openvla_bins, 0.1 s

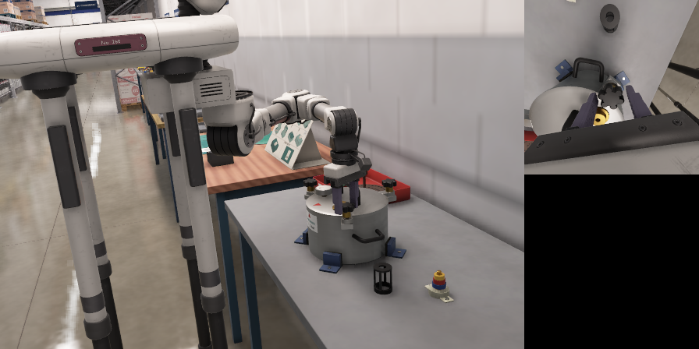R 220 83 1302, 9 95 29, -76 25 -60, 51. Base. Camera 660, -9 -95 -29

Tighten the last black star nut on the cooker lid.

128 128 128 124 90 116 117 128 128 128
